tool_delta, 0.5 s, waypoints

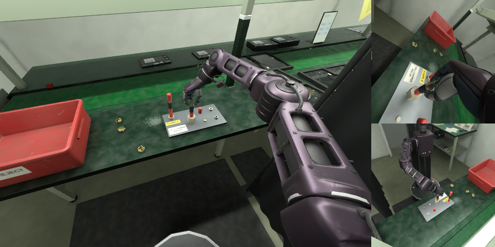R 23 395 496, 1 100 0, -100 1 -4, 12, tips 12 22 105, 13 57 106, 5 37 63, -8 34 55, -18 33 50. Camera 1275, -1 72 69, 100 1 0

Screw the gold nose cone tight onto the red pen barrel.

R500500500500500500488t501506500i500492500m500500500r500500500l500500500
